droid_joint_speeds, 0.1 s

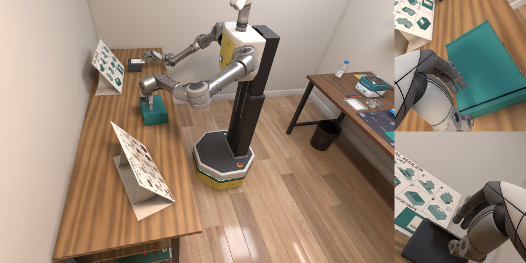R joints 0 60 -29 72 63 42 3, 600 -663 81, 88 -1 -47, 47 -2 88, 28, tips 15 29 134, 25 73 136, 7 73 135, -11 43 71. L joints 71 51 -79 103 87 -50 -10, 628 104 144, -5 14 -99, -26 95 15, 45, tips 14 -20 134, 26 -81 135, 7 -81 135, -11 -43 71. Torso joints 746. Base. Camera 654 1252 1022, -21 -69 -69, -97 24 6

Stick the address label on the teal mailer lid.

[0.12, -0.05, -0.05, -0.11, -0.04, -0.02, 0.04, 0.73, 0.000, 0.000, 0.000, 0.000, 0.000, 0.000, 0.000, 0.000, 0.000, 0.000, 0.000, 0.000, 0.00, 0.01, 0.00, 0.02, -0.01, 0.00, 0.01, 0.57, 0.000, 0.000, 0.000, 0.000, 0.000, 0.000, 0.000, 0.000, 0.000, 0.000, 0.000, 0.000, 0.000, 0.000, 0.000, 0.00]
